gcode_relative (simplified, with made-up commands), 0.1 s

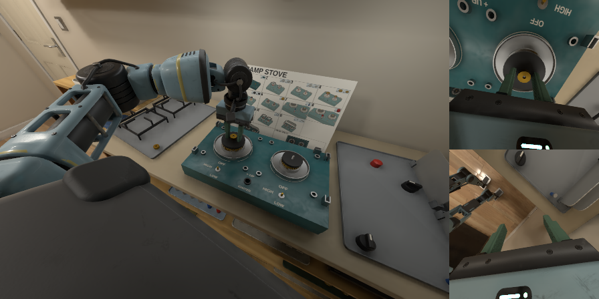R 365 -329 220, 0 1 -100, 87 -50 -1, 76. L 522 245 117, 0 0 -100, -16 99 0, 34. Base. Head 34 46. Camera 162 45 472, 58 38 -72, 55 -83 0

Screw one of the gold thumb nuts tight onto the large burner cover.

T2 G91 G1 X0.2 Y0.4 Z0.3 A-0.2 B-0.1 C12.0 S34.2
